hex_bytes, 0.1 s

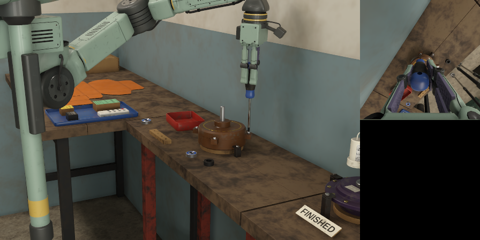R 200 263 1320, -1 100 3, -47 2 -88, 31. Base. Camera 1282, 0 28 96, 100 0 0

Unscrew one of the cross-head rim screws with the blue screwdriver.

8008008007F67FA53AD1C800800800
